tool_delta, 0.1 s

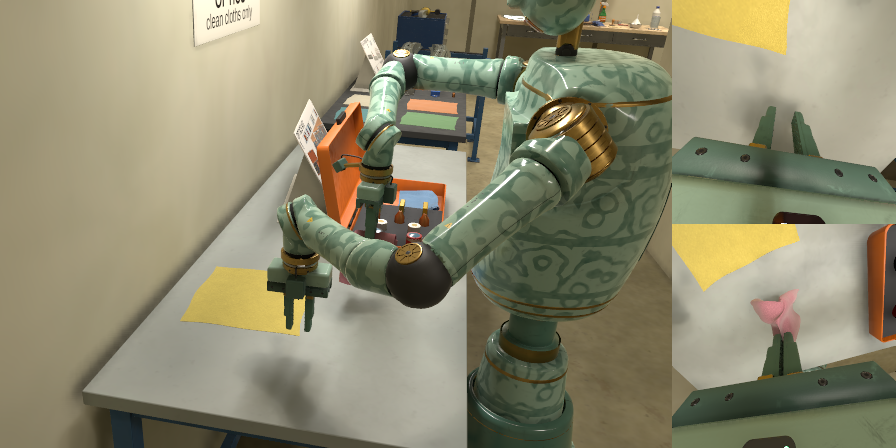R 103 554 1226, 0 100 0, 30 0 95, 2. L -36 647 1007, 1 100 1, 99 -1 -17, 24. Base. Camera 726, 2 40 92, 100 -5 0

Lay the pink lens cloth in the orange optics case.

R500517494500500505498 L500500500500500500500 B500500500
